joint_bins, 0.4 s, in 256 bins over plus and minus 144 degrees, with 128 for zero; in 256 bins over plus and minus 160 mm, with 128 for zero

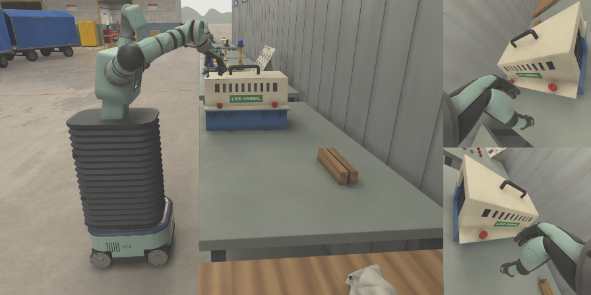R joints 90 94 -52 113 127 -80 34, 497 -263 302, 1 0 -100, 83 56 1, 50, tips 13 8 105, 18 71 106, 3 70 105. L joints 96 92 -60 107 127 -78 29, 521 270 302, 0 0 -100, -82 57 0, 50, tips 13 -8 105, 18 -70 106, 3 -71 105. Torso joints 177. Base. Camera 460 -1630 507, 4 93 -37, 100 -5 -2

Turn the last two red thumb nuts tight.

done
